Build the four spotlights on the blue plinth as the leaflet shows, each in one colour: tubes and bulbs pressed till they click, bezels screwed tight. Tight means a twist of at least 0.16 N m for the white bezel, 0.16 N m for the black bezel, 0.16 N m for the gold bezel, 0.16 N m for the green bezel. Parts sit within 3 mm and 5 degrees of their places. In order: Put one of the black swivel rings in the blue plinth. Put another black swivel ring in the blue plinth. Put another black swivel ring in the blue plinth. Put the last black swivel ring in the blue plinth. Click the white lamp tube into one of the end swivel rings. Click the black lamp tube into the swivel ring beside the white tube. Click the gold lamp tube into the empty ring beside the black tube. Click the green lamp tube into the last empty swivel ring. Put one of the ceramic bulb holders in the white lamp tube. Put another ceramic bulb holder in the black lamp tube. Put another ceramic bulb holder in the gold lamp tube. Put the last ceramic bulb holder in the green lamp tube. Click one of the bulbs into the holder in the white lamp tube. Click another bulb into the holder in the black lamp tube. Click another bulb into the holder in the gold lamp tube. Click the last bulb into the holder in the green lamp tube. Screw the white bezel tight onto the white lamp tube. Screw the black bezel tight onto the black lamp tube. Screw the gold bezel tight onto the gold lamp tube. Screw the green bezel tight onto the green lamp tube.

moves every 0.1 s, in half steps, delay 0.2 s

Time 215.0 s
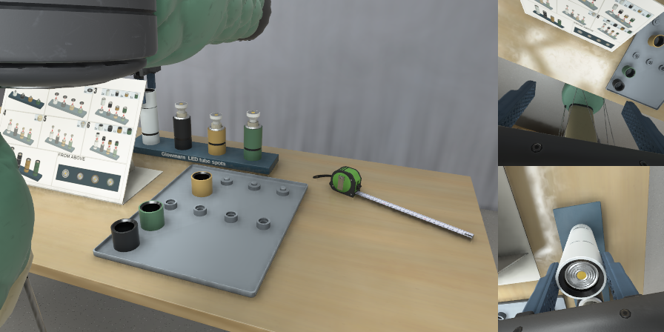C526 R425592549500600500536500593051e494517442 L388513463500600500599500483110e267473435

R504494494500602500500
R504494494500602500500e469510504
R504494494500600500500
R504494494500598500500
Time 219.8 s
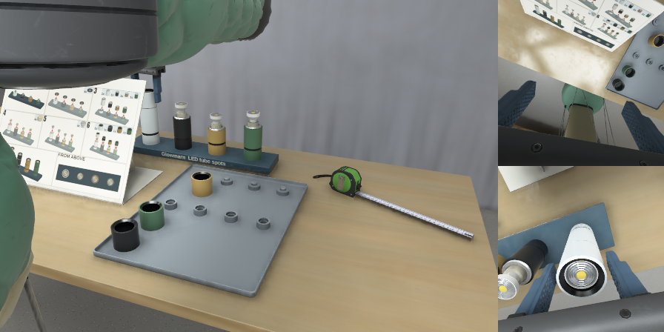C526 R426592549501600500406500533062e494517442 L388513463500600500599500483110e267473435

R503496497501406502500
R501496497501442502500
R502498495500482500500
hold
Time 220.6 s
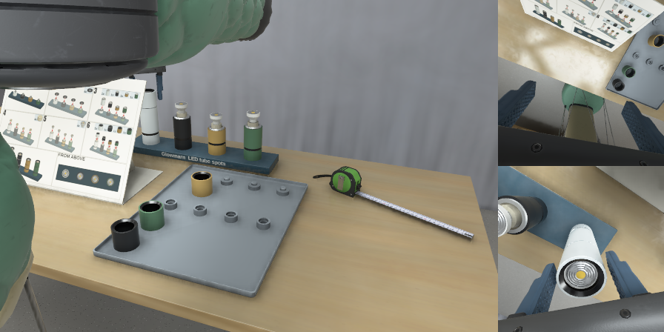C526 R426592549500600500408500461059e494517442 L388513463500600500599500483110e267473435

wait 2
R503496497500500500490
R503496497500508500500
R503496497500544500500e466510506
R503496497500580500500
R503496497500596500500e467510505
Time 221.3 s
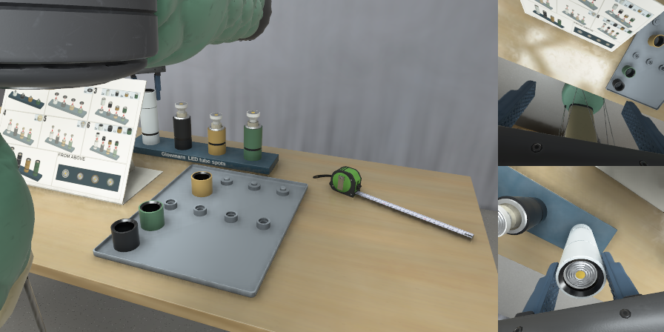C526 R426592549500600500407500463051e494517442 L388513463500600500599500483110e267473435

R503496497500602500500
R503496497500602500500e467510505
R503496497500598500500
R503496497500598500500
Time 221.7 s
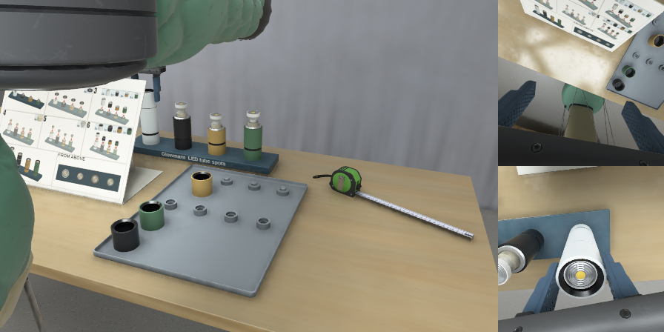C526 R426592549500600500405500530051e494517442 L388513463500600500599500483110e267473435

R503496497500602500500e468512503
R503496497500602500500
R503496497500600500500e468510503
R503496497500600500500
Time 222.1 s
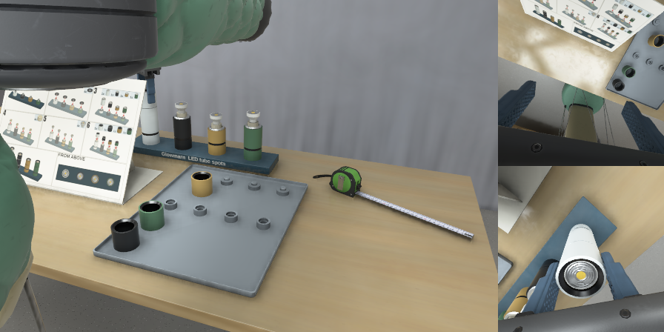C526 R426592549500600500452500588051e494517442 L388513463500600500599500483110e267473435

R505496496500598500500
R505496496500600500500e469508504
R505496496500598500500
R503496497500598500500
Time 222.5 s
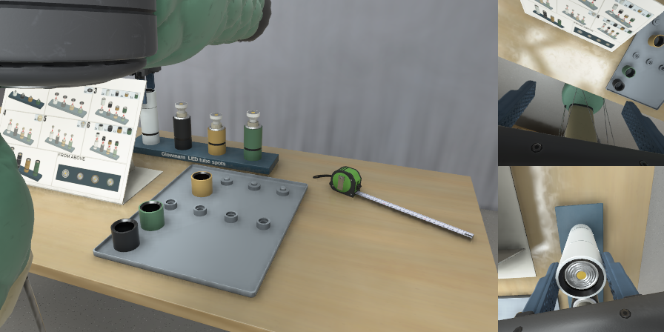C526 R425592549500600500527500596051e495518442 L388513463500600500599500483110e267473435

R503496497500600500500e467510503
R504496494500600500500
R504496494500600500500
R504496494500602500500e469514504
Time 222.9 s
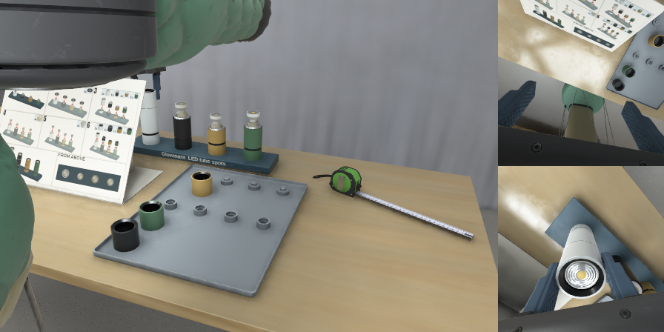C526 R426592549500600500586500551051e494517442 L388513463500600500599500483110e267473435

R502496495500600500500
R502496495500598500500
R502496495500598500500e468510503
R502496495500600500500
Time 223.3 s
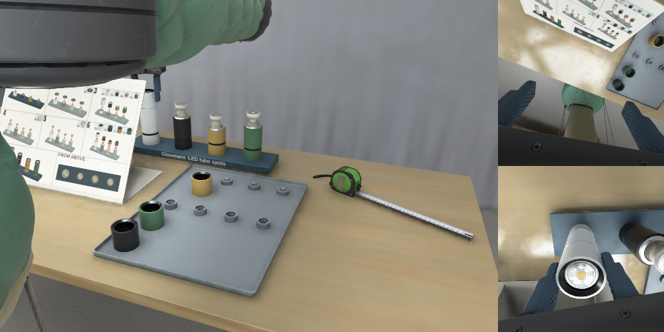C526 R426592549500600500597500476051e495517442 L388513463500600500599500483110e267473435

R502496495500598500500
R502496495500600500500e466510506
R502496495500602500500
R502496495500600500500
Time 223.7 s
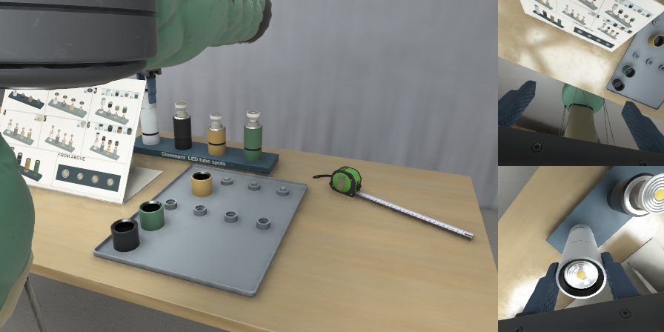C526 R426592549500600500554500416051e495518441 L388513463500600500599500483110e267473435

R502496495500600500500e467512505
R503496497500600500500
R501496497500592500511
R501496497500558500500
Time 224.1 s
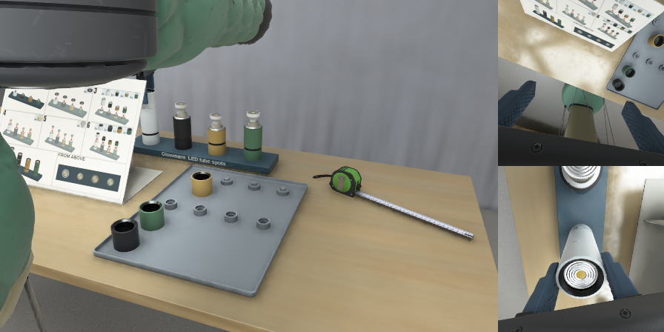C526 R426592549500600500480500402051e495518441 L388513463500600500599500483110e267473435

R501496497500520500500
hold
R500498496500492500500
R500496496500456500500e467500505
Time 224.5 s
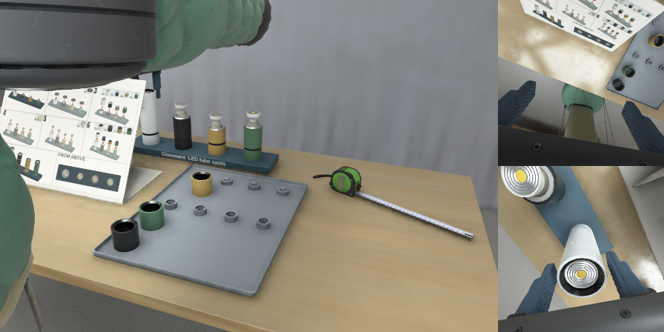C526 R426592549500600500439500420062e494519441 L389513463500600500598500483110e267473435

R502496495500418500500
R503494497500402500500
R503496497500398500500e468514503
R501496497501398502500
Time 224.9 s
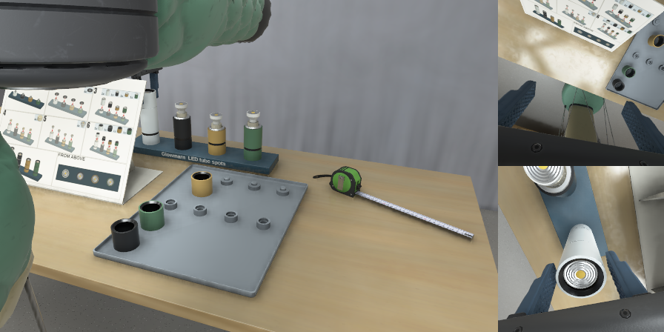C526 R426592549500600500468500405062e494518442 L388513463500600500599500483110e267473435

R501496497501398502500e471504504
R501498497500400500500
R501494497500398500500
R502496495500398500500e469510504
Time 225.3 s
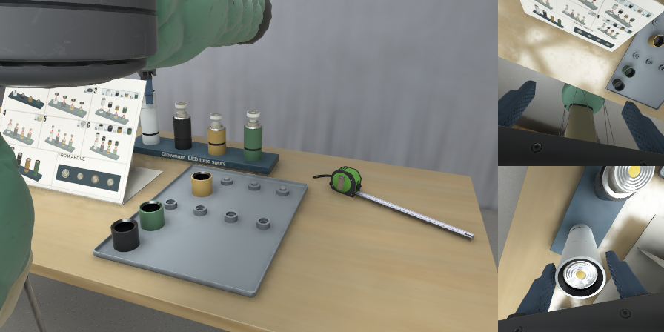C526 R426592549500600500543500410062e495518442 L388513463500600500599500483110e267473435

R503496497502398499500
R503496497500400500500
R503498497500398500500e466510506
R501496497500398500500
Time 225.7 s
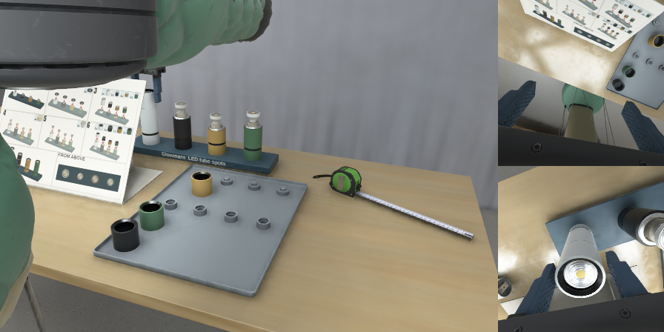C526 R426592549500600500594500467062e495517442 L388513463500600500599500483110e267473435

R501494497500406500500
R500498496500442500500
hold
hold
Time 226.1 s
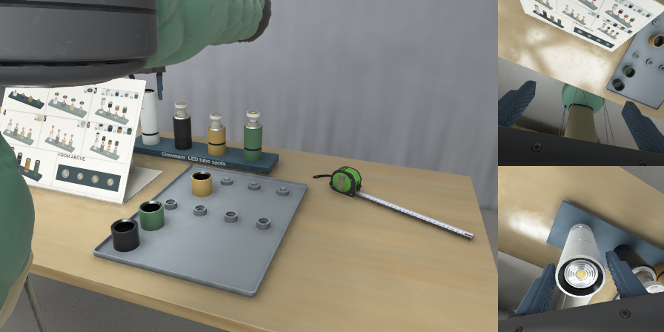C526 R426592549500600500591500541062e494518442 L388513463500600500599500483110e267473435

R503496497500500500483
hold
hold
hold
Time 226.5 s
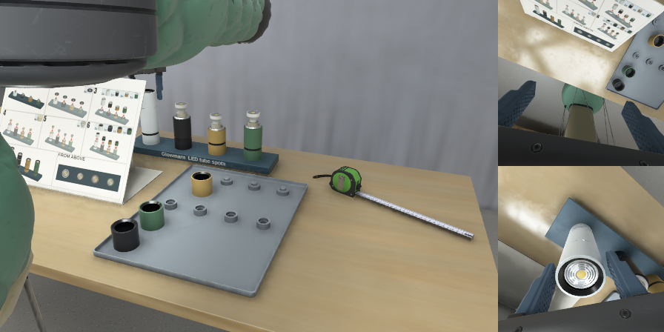C526 R426592549500600500587500549062e494518442 L388513463500600500599500483110e267473435

R503496497500508500500
R503496497500546500500e469504504
R503496497500586500490
R503496497500604500500
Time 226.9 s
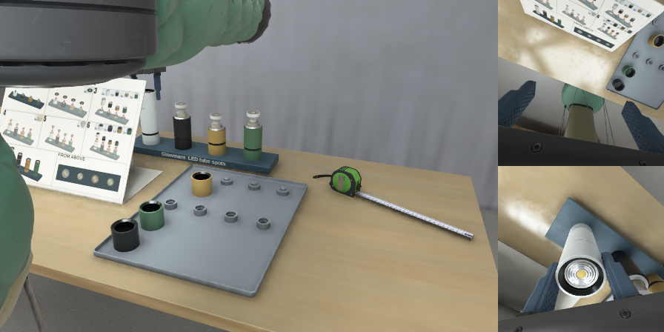C526 R426592549500600500588500547052e494518442 L388513463500600500599500483110e267473435

R503496497500608500500e467508505
R503496497500606500500
R503496497500606500500
R503496497500604500500e467512505
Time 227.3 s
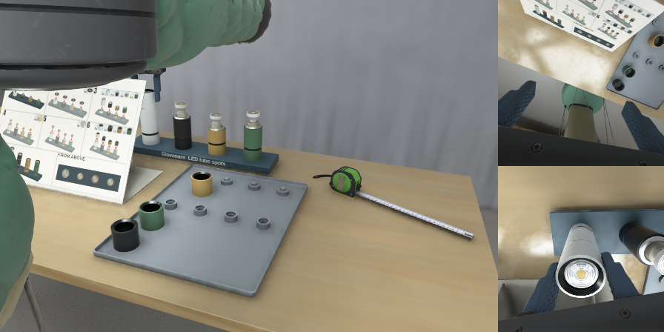C526 R426592549500600500597500477051e494517442 L388513463500600500599500483110e267473435

R503496497500606500500
R503496497500602500500
R503496497500596500500e466512506
R503496497500578500500
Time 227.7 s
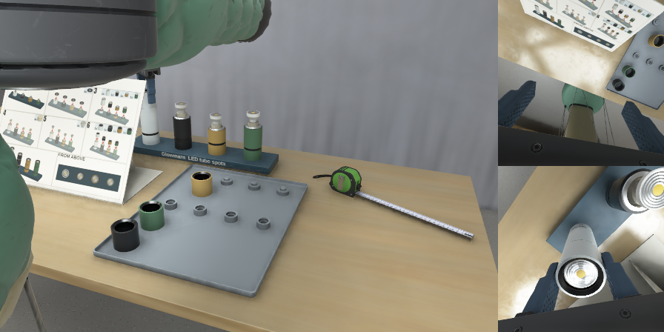C526 R426592549500600500550500414051e494518442 L388513463500600500599500483110e267473435

R502496495500500500500
hold
hold
hold
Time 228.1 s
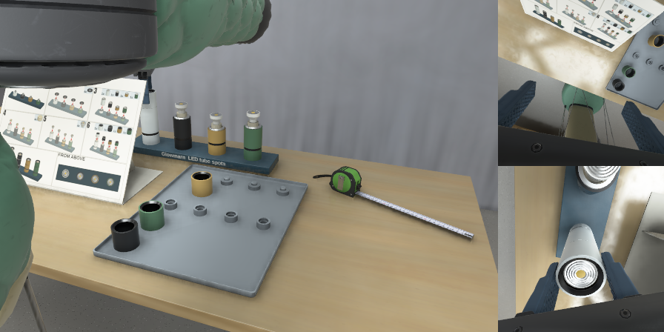C526 R426592549500600500513500401051e494518441 L388513463500600500599500483110e267473435

hold
R502496495500502500500
R502496495500524500500
R502496495500552500500e467508505
R502496495500564500500
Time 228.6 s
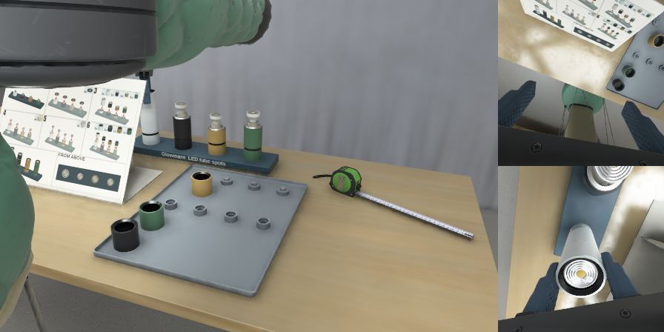C526 R426592549500600500514500401051e494518441 L388513463500600500599500483110e267473435

R505496496500564500500
R504496494500544500500
R504496494500520500500
R502496495500494500500
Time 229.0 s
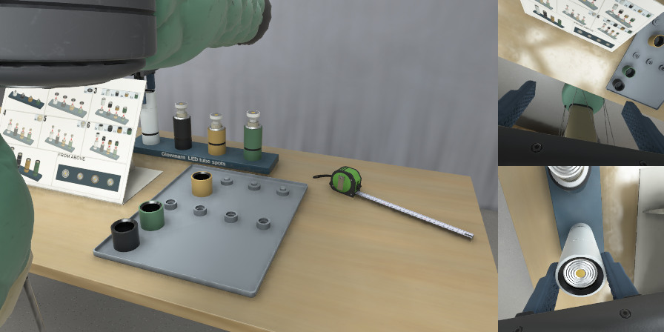C526 R425592549500600500474500403051e495519441 L388513463500600500599500483110e267473435

hold
hold
R504496494500498500500
hold
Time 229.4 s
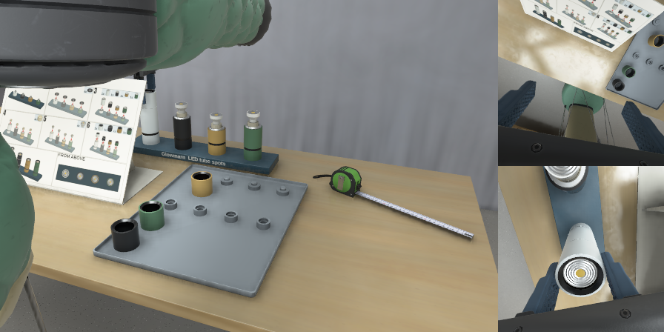C526 R425592549500600500474500403051e495519441 L388513463500600500599500483110e267473435

R504496494500514500500
R506496493500554500500
R507496495500572500511e467512505
R504496494500546500500e467506505
R502496495500520500500
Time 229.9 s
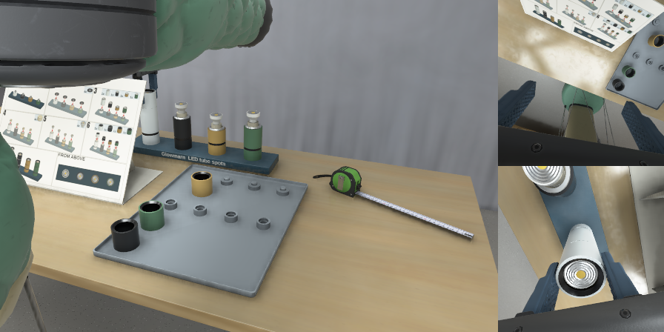C526 R426592549500600500452500412052e495519441 L388513463500600500599500483110e267473435

hold
R501498497500488500500 L501498497
R501498497500452500500
R501498497500426500500
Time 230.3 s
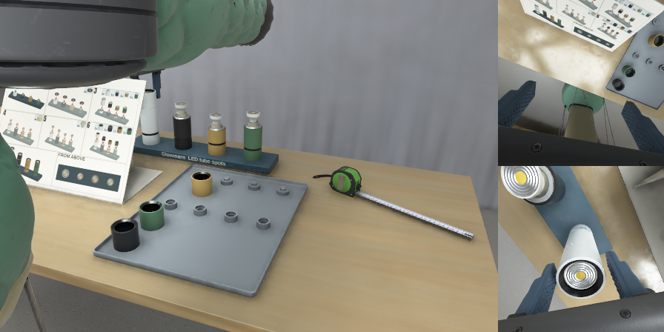C526 R426592548500600500441500419062e495519441 L389513463500600500598500483110e267473435

R501496497500416500500e468508503
R503496497500428500500
R503494497502460499500
hold
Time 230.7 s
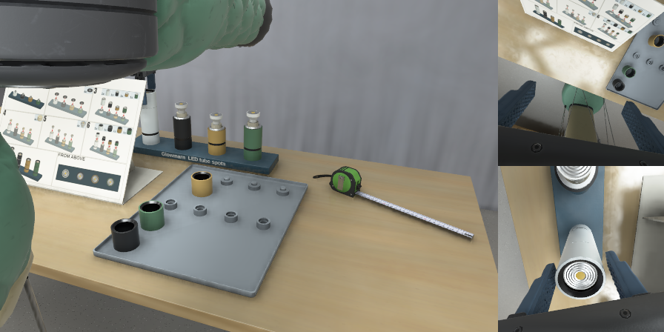C526 R426592549500600500492500400062e495519441 L388513463500600500599500483110e267473435

R501496497
R501498497500502500483
hold
hold
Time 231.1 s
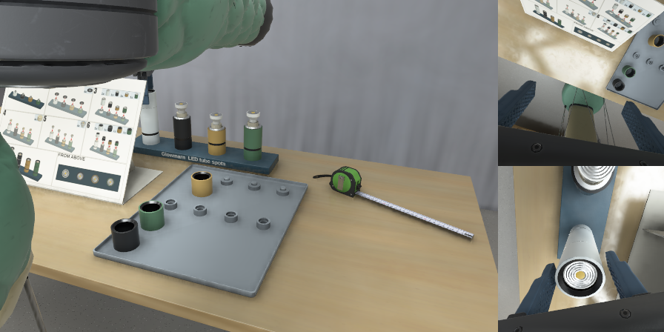C526 R426592548500600500502500400062e495519441 L388513463500600500599500483110e267473435

hold
R502496495501500502500
hold
R502496495500504500492
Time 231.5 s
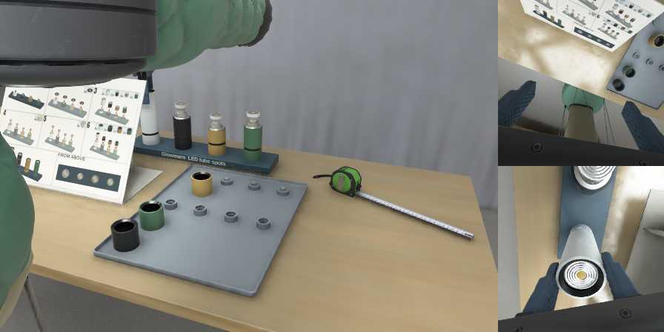C526 R426592549500600500502500400051e495519441 L388513463500600500599500483110e267473435

R502496495500516500500
R502496495500522500500
R502496495500518500500
hold
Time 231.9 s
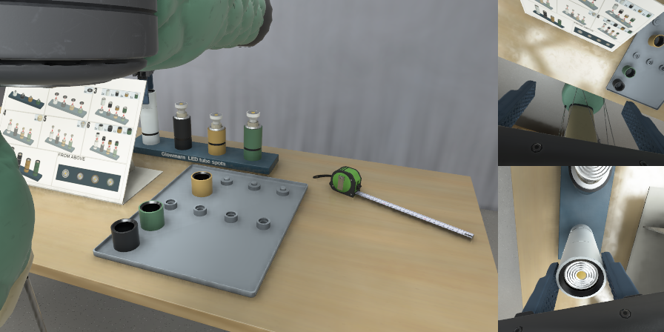C526 R426592549500600500497500400052e495519441 L388513463500600500599500483110e267473435

hold
R502496495500500500500
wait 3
R502496495500500500513
hold
hold
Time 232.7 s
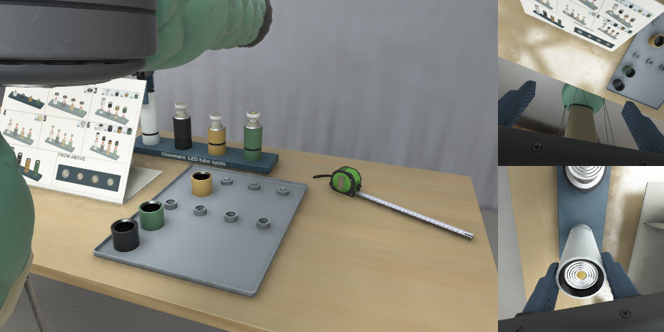C526 R426592549500600500493500400051e495520441 L388513463500600500599500483110e267473435

hold
hold
R501494497500502500500
R501490497501504502500
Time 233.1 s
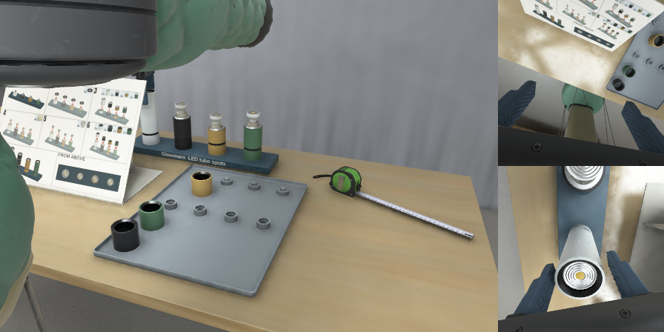C526 R426592548500600500493500400064e495520441 L388513463500600500598500483110e267473435

R501474497
R503454497500502500500
R502424495
R503404486500496500500e490460507
